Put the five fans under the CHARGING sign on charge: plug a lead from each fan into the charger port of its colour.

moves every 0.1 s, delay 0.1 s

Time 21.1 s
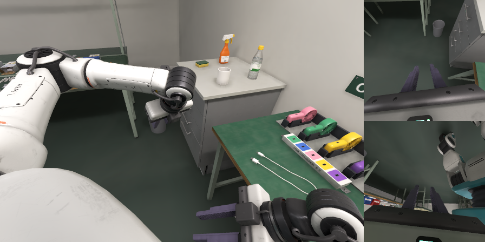C539 R508613287431570515479500402038e606572225 L476594365470582549585500552038e420535336 E539539

L501500500 B500500539
B500500532
B500500524
B500500516
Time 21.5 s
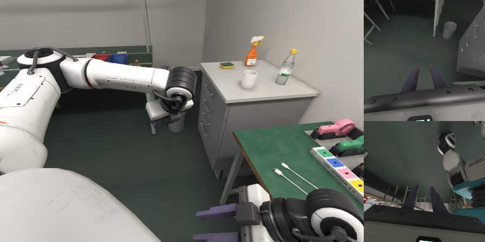C539 R508613287431570515479500402038e606572223 L477594365470582549585500552038e421535337 E539539

R501500500 L501500500 B500500508
B504500504
B512500507
B524500515
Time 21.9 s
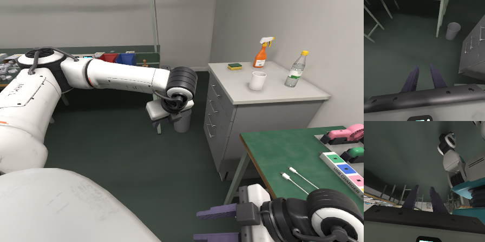C539 R508613287431570515479500402038e606572223 L477594365470582549585500552038e423535338 E539539

B535501522
B545501528
R500500501 B553502534
B559502538
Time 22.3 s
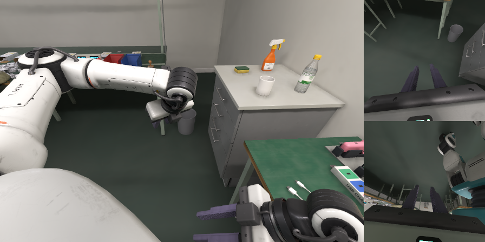C539 R508613287431570515478500402038e608572227 L477594365470582549585500552038e423535340 E539539

B563502540
L499500500 B565502541
B565503541
B563503540
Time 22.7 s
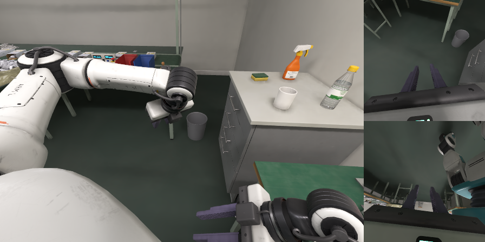C539 R508613287431570515478500402038e608572227 L477594365470582549585500552038e422535340 E539539

B559502538
L500500500 B553502534
B545501529
B536501523
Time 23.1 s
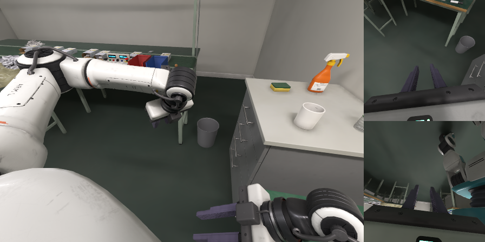C539 R508613287431570515479500402038e607572225 L477594365469582549585500553038e422535339 E539539

B526500517
L501499499 B515500510
B505500502
B500500493
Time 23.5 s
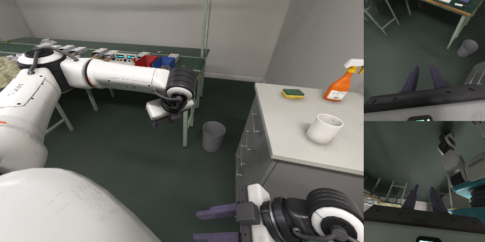C539 R508613287431570515479500402038e606572222 L477594365469582549585500553038e423535338 E539539

B501500485
L500500500 B505500476
R501500500500501500500e502496500 L501501501 B508500468
R501500500 B509500460
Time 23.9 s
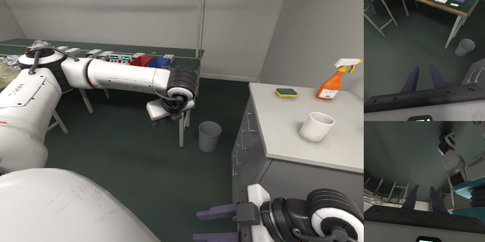C539 R508613287431570515478500402038e607572221 L477594365470582549585500553038e425535339 E539539

B510500453
B511499445
L501500500 B512499439
R501500500 B513499434
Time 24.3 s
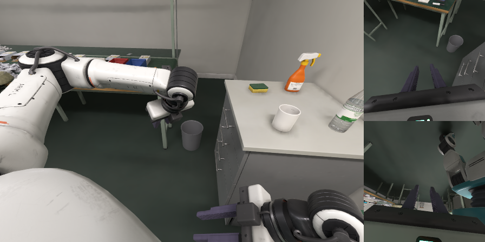C539 R508612287431571516478500403038e607571220 L477594365470582549585500553038e427535340 E539539

L501500500 B514499429
B515499425
L501500500500501500500 B516499422
B516499420
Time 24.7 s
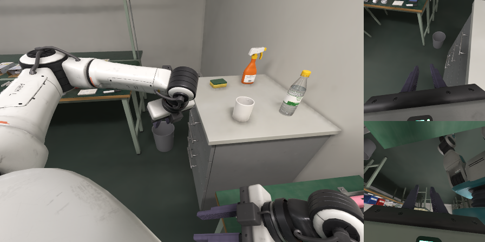C539 R508612287431570516478500403038e607571219 L477594365469582549585500553038e428535341 E539539

B516499419
B516499419
B516499420
B516499422
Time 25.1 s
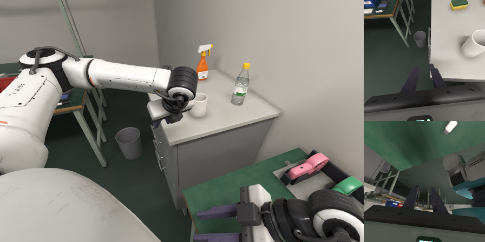C539 R508612287431570516478500403038e607571222 L478594365470582549585501552038e423535338 E539539

B515499424
B514499428
B513499432
B513499438
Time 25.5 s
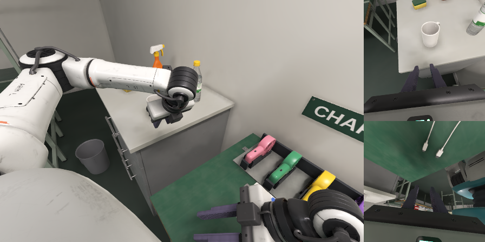C539 R508612287431570516478500403038e607571220 L477594365470582549585501552038e427535340 E539539

B512499444
L499500500 B510499451
B508500458
B507500466
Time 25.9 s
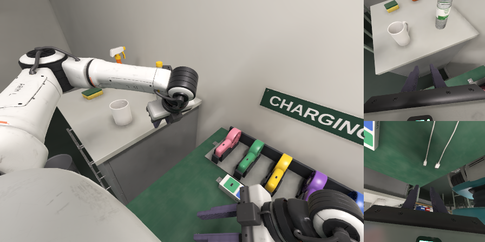C539 R508612287431570516478500403038e607571221 L477594365470582549585501552038e425535339 E539539

B505500474
B503500482
R499500500 L498500499 B502500491
hold
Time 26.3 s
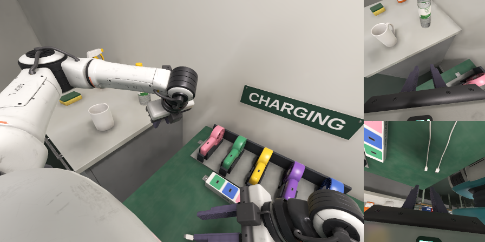C539 R508612287431570516478500403038e607571222 L477594365470582549585500552038e423535338 E539539

L499500501500499500500
hold
hold
hold
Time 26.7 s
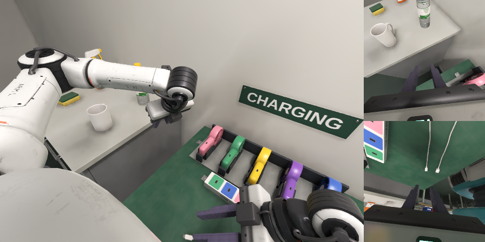C539 R508612287431570516478500403038e607571222 L477594365469582549585500553038e423535338 E539539

E497502
E479510
E448525
E415542
E392554
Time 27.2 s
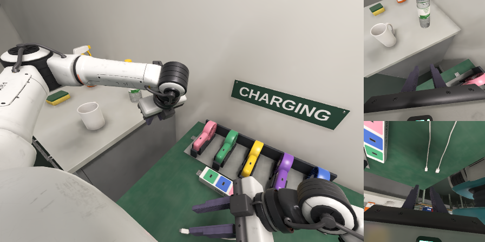C542 R501611288429570507490500400038e607570237 L460593362463582545578500563038e410534328 E532542

E386557
E399550
E429535
hold
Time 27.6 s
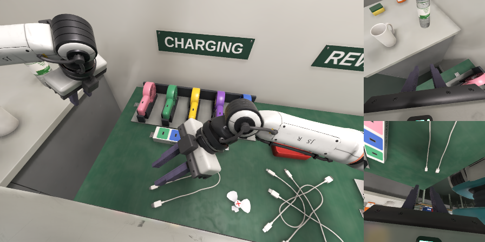C556 R475607286434570475536500407038e593566287 L406589334447582524541500591038e376530281 E505556

hold
hold
hold
hold
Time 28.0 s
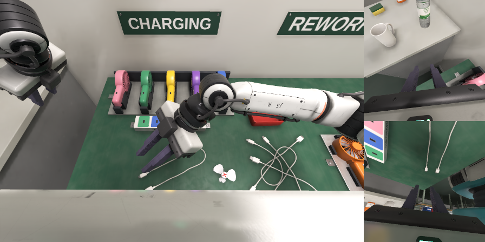C558 R471607284436570469544500410038e588566296 L398589326445582519533500594038e373529270 E500558

hold
R500501500
R500507500
R501514500
R502525499
R502532500
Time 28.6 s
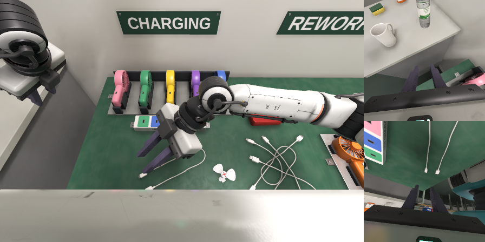C558 R471611284436570469544500410038e589568294 L398589326445582519533500594038e373529270 E500558

R501528499
R501519500
R501509500
R500503500
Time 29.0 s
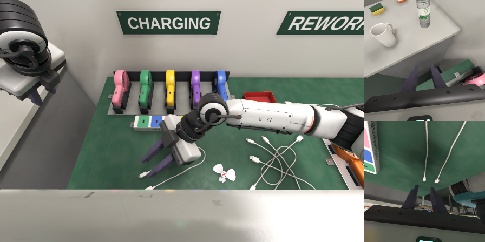C558 R472622284436570469544500410038e589572292 L398589326445582519533500594038e373529270 E500558

hold
R500500500
R500500500500500500491
R496505499500499499500
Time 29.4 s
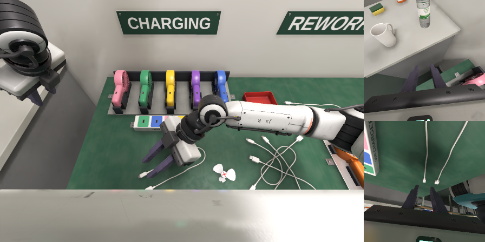C558 R472622284436570469544500410038e589573292 L398589326445582519533500594038e373529270 E500558

R491510497500498499500
R488517496500497500500
R488522496500497500500
R492519497500498500500
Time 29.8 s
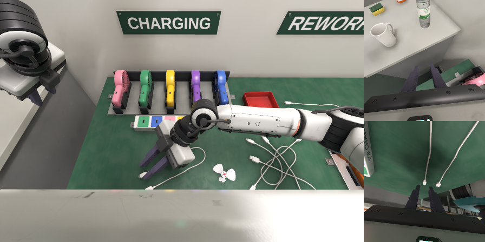C558 R467629282438571466548499412029e583576292 L398589326445582519533500594038e373529270 E500558

R496512499501499500500
R499506501
R500502500
hold
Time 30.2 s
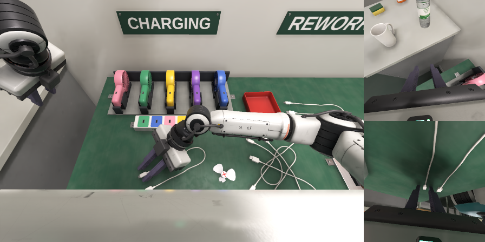C558 R466632282438571466548500413029e581577292 L398589326445582519533500594038e373529270 E500558

R500500500500500500471
hold
hold
hold
hold
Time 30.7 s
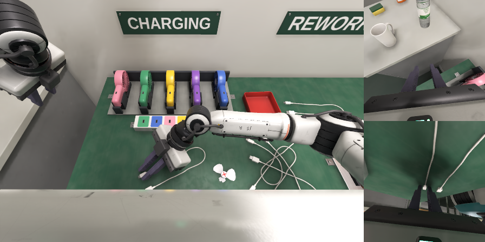C558 R466633282438571466548500413011e581578292 L398589326445582519533500594038e373529270 E500558

hold
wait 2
R500490500499501500500
R500481501498503499500
R500475504493510496500
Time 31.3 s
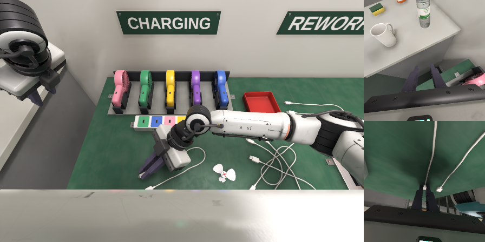C558 R466630282438571466547499412011e582576293 L398589326445582519533500594038e373529270 E500558

R499472507486518493500
R499472509483523491500
R499473511482525491500
R499475514481526491500
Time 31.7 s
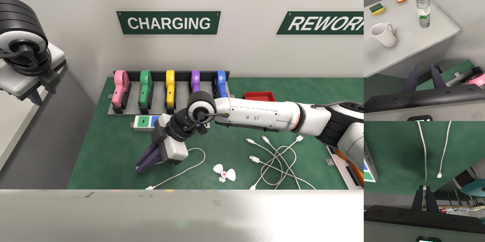C558 R466618285437572469520477405011e583571296 L398589326445582519533500594038e373529270 E500558

R499476516481526492500
R499477518481526492500
R499479520481526492500
R498481522481525493500e498486507
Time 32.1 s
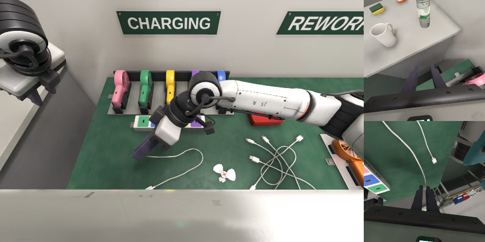C558 R465607293435572474479451416011e583566298 L398589326445582519533500594038e373529270 E500558

R498484524481525493500
R498486525481526494500
R498488527480526494500
R498492528480526494500
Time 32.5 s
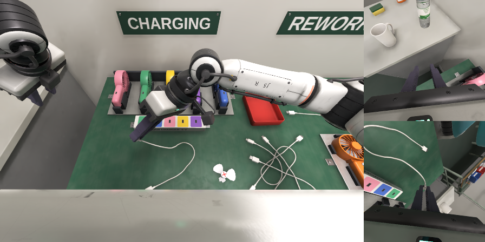C558 R465600303434572479446434448011e581561301 L398589326445582519533500594038e373529270 E500558

R498494529481526495500
R498496529481526495500
R498498530481526495500
R498499530480526496500
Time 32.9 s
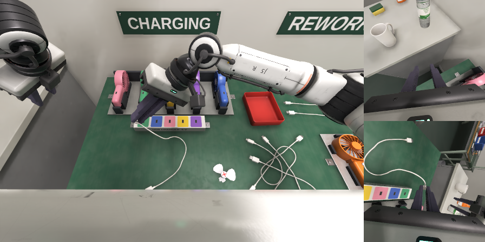C558 R463598316432572483428431494011e579559302 L398589326445582519533500594038e373529270 E500558

R498500529480526497500
R498500529480526497500
R498500529480525497500
R498500530480525497500
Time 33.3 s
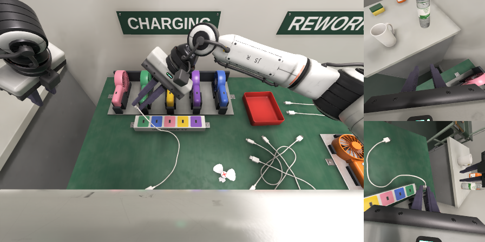C558 R462598329431571488432441543011e575558304 L398589326445582519533500594038e373529270 E500558

R499500530480526497500
R499500530480526498500
R498501529480526499500
R498502529480526499500
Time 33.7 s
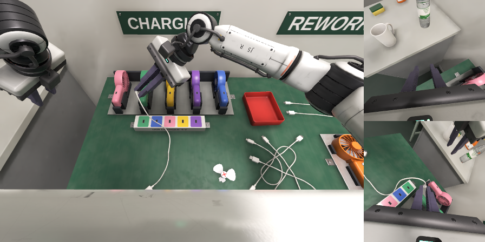C558 R462598342430571493454463581011e570556305 L398589326445582519533500594038e373529270 E500558

R498505528480525499500
R499512524480524499500
R499518518482522500500
R499521511488516500500
